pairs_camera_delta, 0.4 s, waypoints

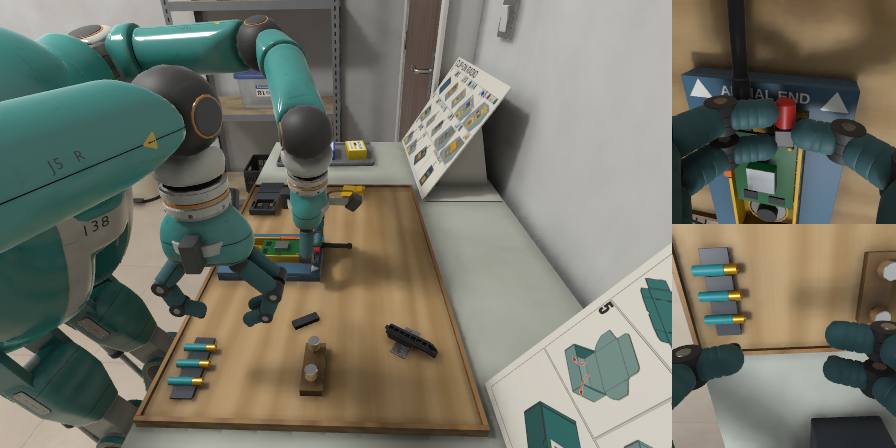R -126 107 421, 2 84 54, 100 0 -4, 45, tips 0 -32 129, 12 31 131, -12 30 131. L -45 47 645, -2 72 69, -6 69 -72, 7, tips 0 13 129, 12 -11 131, -12 -11 131. Base. Camera 430, -2 -84 -54

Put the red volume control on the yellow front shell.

R: position x=+0 y=+0 z=+0 grip=+1 thumb thumb_x=+0 thumb_y=+0 thumb_z=+0 index index_x=+0 index_y=+0 index_z=+0 middle middle_x=+0 middle_y=+0 middle_z=+0 | L: position x=+0 y=+2 z=+4 rotation rx=-12.0 ry=-0.3 rz=+0.7 grip=-7 thumb thumb_x=+0 thumb_y=-5 thumb_z=-2 index index_x=+0 index_y=+4 index_z=-2 middle middle_x=+0 middle_y=+4 middle_z=-2
